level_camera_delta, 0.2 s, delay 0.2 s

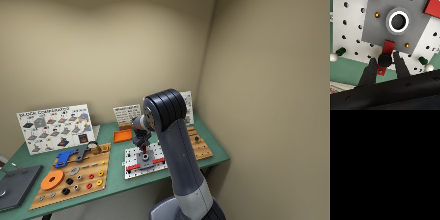R -140 645 430, 0 100 0, -66 0 -75, 35. Base. Camera 706, 0 61 79, 100 0 0

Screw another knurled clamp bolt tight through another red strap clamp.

R516467503500481500500 B500500500
